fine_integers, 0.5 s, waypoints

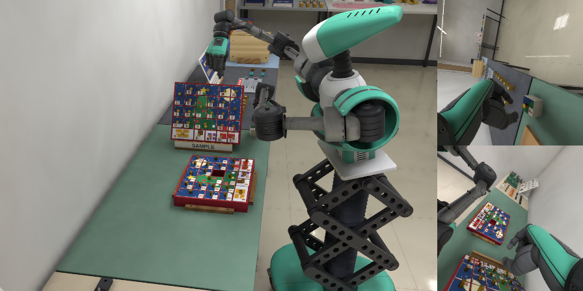R 441 -260 318, -1 0 -100, 36 93 0, 9, tips 15 30 124, 16 64 125, 7 43 74, -10 40 66, -21 39 59. L 278 -364 86, 41 -32 -85, 62 78 0, 10, tips 15 -29 125, 15 -65 126, 6 -44 74, -10 -40 66, -21 -40 59. Base. Camera 600 1300 826, -8 -88 -46, -100 10 0
44096,-26009,31774,-5739,-30802,-55,897,1454,2956,12397,1554,6380,12486,653,4326,7398,-967,4021,6561,-2137,3930,5932,27750,-36363,8564,8634,24636,-2388,998,1493,-2933,12456,1523,-6457,12556,630,-4405,7381,-966,-4008,6601,-2124,-3953,5918,0,0,0

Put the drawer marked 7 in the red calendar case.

44127,-25939,31682,-5634,-30820,-94,876,1464,2945,12399,1528,6248,12485,647,4319,7400,-972,4018,6551,-2087,3945,5851,27672,-36365,5006,8628,24638,-2399,992,1481,-2893,12455,1469,-6476,12554,621,-4411,7398,-969,-4059,6574,-2149,-3998,5880,8,24,1
